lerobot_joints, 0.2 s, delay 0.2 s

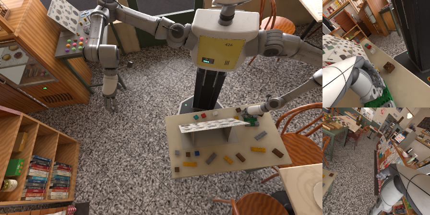R joints 62 112 -55 112 -82 56 -157, 503 -439 557, 0 0 -100, 100 0 0, 104, tips 9 -10 133, 25 112 135, 6 113 135, -11 113 131. L joints -10 76 -66 108 -54 9 66, 178 319 39, 0 0 -100, -25 97 0, 25, tips 15 -30 134, 26 -72 135, 6 -72 135, -11 -47 60. Torso joints 870. Base. Camera 834 -46 1268, -42 -21 -88, -26 96 -11
{"right_j1.pos": 62.4, "right_j2.pos": 112.1, "right_j3.pos": -54.7, "right_j4.pos": 112.2, "right_j5.pos": -82.4, "right_j6.pos": 55.9, "right_j7.pos": -156.6, "right_grip.pos": 100, "right_thumb_x.pos": 8.8, "right_thumb_y.pos": -10.0, "right_thumb_z.pos": 133.1, "right_index_x.pos": 24.9, "right_index_y.pos": 112.3, "right_index_z.pos": 134.9, "right_middle_x.pos": 6.5, "right_middle_y.pos": 112.7, "right_middle_z.pos": 135.3, "right_ring_x.pos": -11.4, "right_ring_y.pos": 113.1, "right_ring_z.pos": 131.3, "left_j1.pos": -10.4, "left_j2.pos": 75.7, "left_j3.pos": -66.2, "left_j4.pos": 107.7, "left_j5.pos": -53.8, "left_j6.pos": 8.9, "left_j7.pos": 65.6, "left_grip.pos": 25, "left_thumb_x.pos": 15.2, "left_thumb_y.pos": -30.0, "left_thumb_z.pos": 133.6, "left_index_x.pos": 25.6, "left_index_y.pos": -71.5, "left_index_z.pos": 135.2, "left_middle_x.pos": 6.4, "left_middle_y.pos": -71.8, "left_middle_z.pos": 135.0, "left_ring_x.pos": -10.8, "left_ring_y.pos": -46.5, "left_ring_z.pos": 60.3, "t1.pos": 869.7, "forward.pos": 0.0, "left.pos": 0.0, "turn_left.pos": 0.0}

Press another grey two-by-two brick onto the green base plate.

{"right_j1.pos": 62.4, "right_j2.pos": 112.1, "right_j3.pos": -54.7, "right_j4.pos": 112.2, "right_j5.pos": -82.5, "right_j6.pos": 55.9, "right_j7.pos": -156.6, "right_grip.pos": 100, "right_thumb_x.pos": 8.8, "right_thumb_y.pos": -9.9, "right_thumb_z.pos": 133.1, "right_index_x.pos": 24.9, "right_index_y.pos": 112.2, "right_index_z.pos": 134.9, "right_middle_x.pos": 6.5, "right_middle_y.pos": 112.7, "right_middle_z.pos": 135.4, "right_ring_x.pos": -11.4, "right_ring_y.pos": 113.1, "right_ring_z.pos": 131.4, "left_j1.pos": -10.5, "left_j2.pos": 74.7, "left_j3.pos": -66.2, "left_j4.pos": 106.6, "left_j5.pos": -53.7, "left_j6.pos": 9.2, "left_j7.pos": 65.0, "left_grip.pos": 11, "left_thumb_x.pos": 17.2, "left_thumb_y.pos": -61.0, "left_thumb_z.pos": 121.6, "left_index_x.pos": 23.6, "left_index_y.pos": -55.6, "left_index_z.pos": 130.2, "left_middle_x.pos": 5.8, "left_middle_y.pos": -56.0, "left_middle_z.pos": 128.8, "left_ring_x.pos": -10.8, "left_ring_y.pos": -46.6, "left_ring_z.pos": 60.4, "t1.pos": 869.8, "forward.pos": 0.0, "left.pos": 0.0, "turn_left.pos": 0.0}
